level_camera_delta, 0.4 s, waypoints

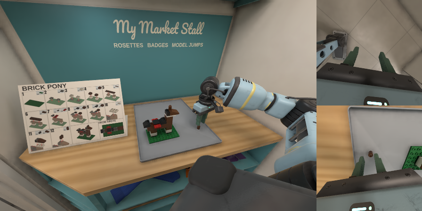R 231 374 447, 1 100 0, -87 1 -50, 29. L -92 1025 -413, 23 95 -22, -71 0 -70, 60. Base. Head -45 31. Camera 1285, 0 52 86, 100 0 0

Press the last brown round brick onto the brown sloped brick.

R496524498500500500500 L501500499500499501500 B500500500 E502500
